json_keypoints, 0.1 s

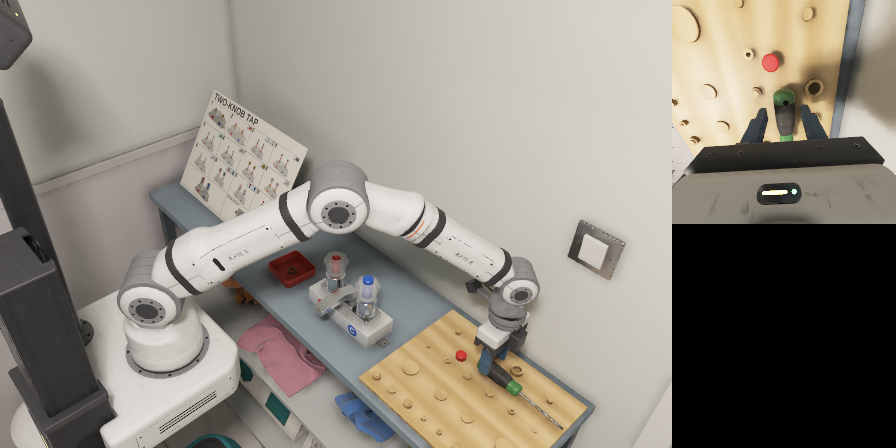R 540 -457 902, -1 0 -100, 100 -1 -1, 48. Base. Camera -249 -807 1873, 54 57 -62, 74 -68 2
{"arm": {"points": [540.9, -457.0, 1022.2, 505.9, -456.4, 902.5, 573.7, -457.2, 901.9]}, "base": [0.0, 0.0, 0.000]}

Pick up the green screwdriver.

{"arm": {"points": [541.3, -457.1, 1001.5, 506.4, -456.7, 881.8, 574.2, -457.4, 881.3]}, "base": [0.2, 0.0, 0.000]}
